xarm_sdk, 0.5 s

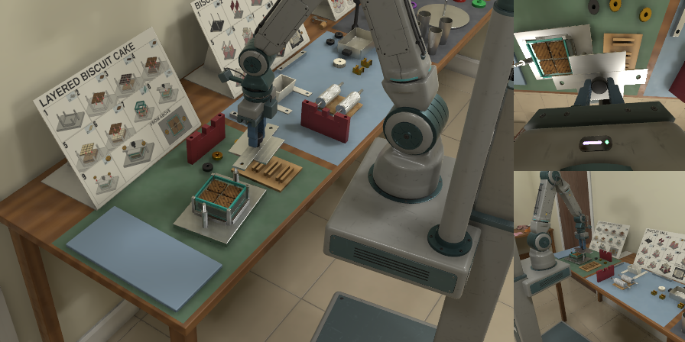R 420 19 955, 0 -1 -100, -2 -100 1, 29. Base. Camera -145 1244 1982, 32 -70 -64, -91 -42 1
arm.set_servo_cartesian([420.1, 18.5, 954.9, 179.7, -0.1, -1.4])
arm.set_gripper_position(226)
base.move(0.0, 0.0, 0.0)

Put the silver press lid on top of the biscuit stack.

arm.set_servo_cartesian([454.6, 130.5, 936.7, 179.9, -0.3, -1.4])
arm.set_gripper_position(2)
